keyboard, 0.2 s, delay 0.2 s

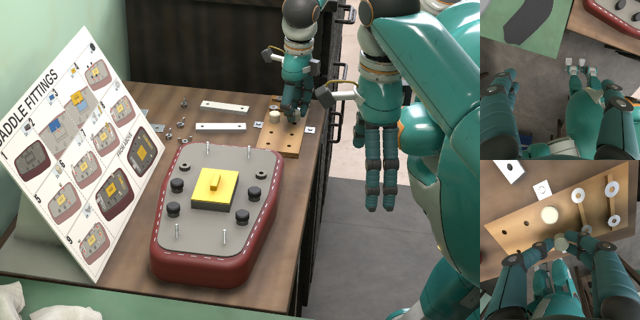R 127 869 1478, 0 100 1, 48 0 88, 15, tips 0 -17 145, 12 15 146, -12 15 146. L 185 622 908, 0 100 0, -6 0 100, 126, tips 0 75 145, 12 -74 147, -12 -74 147. Base. Camera 912, 1 56 83, 100 -1 0

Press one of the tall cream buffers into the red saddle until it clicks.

R> a11 r27 s37 x15
